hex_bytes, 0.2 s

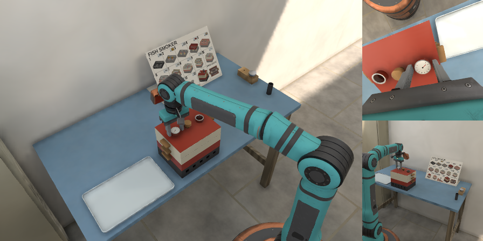R -55 925 849, 0 100 0, -85 0 -53, 50. Base. Camera 1933, -2 72 70, 100 3 0

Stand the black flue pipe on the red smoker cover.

7ED7AE6EE8008008008B9800800800
